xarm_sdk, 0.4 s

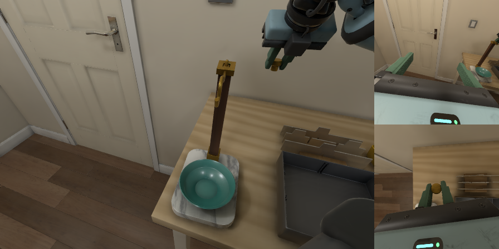R 506 -412 271, 42 -27 -87, -56 -83 -1, 22. L 400 353 336, 84 -54 -10, -55 -82 -13, 110. Base. Head -26 41. Camera 213 -37 446, 68 -33 -65, -43 -90 0
right.set_servo_cartesian([506.1, -412.3, 270.8, -179.5, -30.1, -34.1])
right.set_gripper_position(171)
left.set_servo_cartesian([400.5, 352.9, 335.6, -127.6, -80.4, -85.7])
left.set_gripper_position(850)
base.move(0.0, 0.0, 0.0)
head.move(-25.7, 40.8)

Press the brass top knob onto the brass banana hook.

right.set_servo_cartesian([481.2, -358.4, 316.5, -179.0, -30.3, -17.4])
right.set_gripper_position(3)
left.set_servo_cartesian([400.4, 353.0, 335.6, -127.7, -80.4, -85.6])
